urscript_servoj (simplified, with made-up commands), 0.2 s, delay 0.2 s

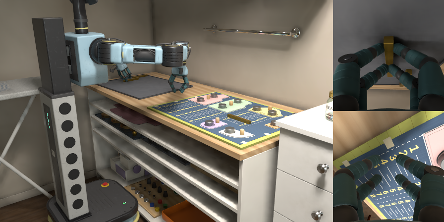R joints 85 49 -87 99 93 -91 78, 468 -198 83, -10 6 -99, 87 -47 -12, 22, tips 18 -19 131, 19 19 131, -19 19 131, -19 -19 131. L joints 64 79 -76 90 78 -55 -73, 533 479 30, 41 3 -91, -6 100 0, 10, tips 19 13 130, 19 -12 131, -19 -6 128, -19 6 128. Torso joints 596. Base. Camera -543 -1533 506, 54 78 -31, 81 -58 -4
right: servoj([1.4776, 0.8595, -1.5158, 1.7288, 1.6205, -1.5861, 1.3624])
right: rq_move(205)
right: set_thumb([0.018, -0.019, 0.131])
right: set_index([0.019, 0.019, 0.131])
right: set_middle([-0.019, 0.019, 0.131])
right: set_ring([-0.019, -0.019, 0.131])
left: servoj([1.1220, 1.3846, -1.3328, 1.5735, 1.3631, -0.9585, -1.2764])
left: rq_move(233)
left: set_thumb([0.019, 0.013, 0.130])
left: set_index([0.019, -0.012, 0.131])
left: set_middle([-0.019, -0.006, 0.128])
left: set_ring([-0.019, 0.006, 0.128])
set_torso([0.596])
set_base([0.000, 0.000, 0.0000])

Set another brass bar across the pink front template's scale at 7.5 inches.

right: set_index([0.019, 0.020, 0.131])
right: set_ring([-0.019, -0.020, 0.131])
left: servoj([1.1213, 1.3887, -1.3315, 1.5837, 1.3732, -0.9768, -1.2765])
left: rq_move(192)
left: set_thumb([0.019, 0.023, 0.131])
left: set_index([0.019, -0.022, 0.131])
left: set_middle([-0.019, -0.019, 0.130])
left: set_ring([-0.019, 0.018, 0.130])
